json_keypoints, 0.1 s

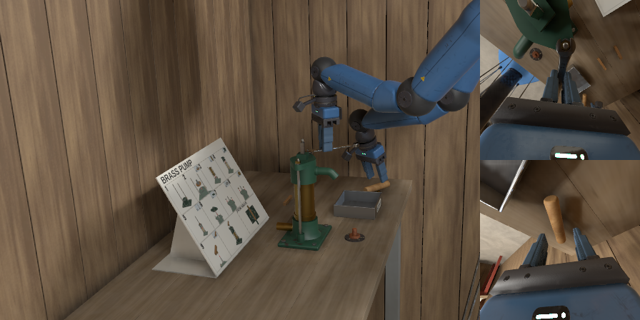R 464 -419 845, -20 -28 -94, 82 -57 -1, 52. L 558 -82 1037, 1 -1 -100, 59 -80 2, 13. Base. Camera 140 1584 1497, 37 -89 -27, -93 -37 -6
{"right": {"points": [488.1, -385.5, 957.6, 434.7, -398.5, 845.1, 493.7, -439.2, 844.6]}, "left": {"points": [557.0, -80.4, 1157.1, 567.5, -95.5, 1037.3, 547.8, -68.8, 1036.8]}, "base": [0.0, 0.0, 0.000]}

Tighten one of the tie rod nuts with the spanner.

{"right": {"points": [486.5, -383.4, 959.5, 433.3, -396.7, 846.9, 492.2, -437.3, 846.6]}, "left": {"points": [550.6, -70.4, 1156.7, 555.4, -78.5, 1036.6, 544.9, -61.5, 1036.7]}, "base": [0.1, 0.0, 0.000]}
